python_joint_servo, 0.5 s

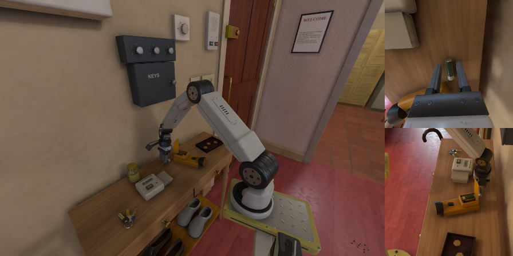R joints 22 48 92 -161 -44 -110, 584 -146 38, 6 22 -97, 96 -28 -1, 29. Camera 148 397 586, 37 -81 -45, -91 -42 0
arm.servo_j([0.384, 0.830, 1.598, -2.812, -0.769, -1.914])
arm.gripper.move(0.029)

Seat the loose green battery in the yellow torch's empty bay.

arm.servo_j([0.385, 0.875, 1.592, -2.798, -0.733, -1.934])
